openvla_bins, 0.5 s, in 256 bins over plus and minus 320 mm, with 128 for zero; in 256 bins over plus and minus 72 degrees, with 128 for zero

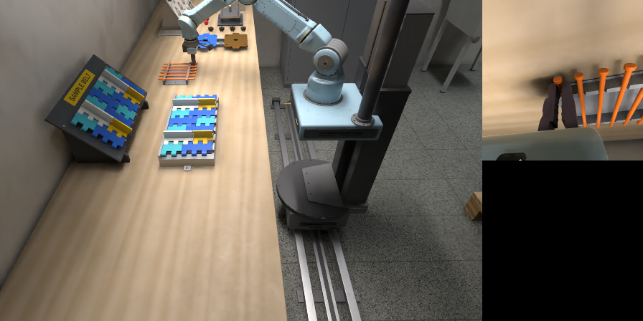R -231 -478 1552, 1 73 68, 1 68 -73, 6. Base. Camera 738, -1 -73 -68

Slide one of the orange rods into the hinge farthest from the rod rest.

130 113 107 128 128 128 0 128 128 128
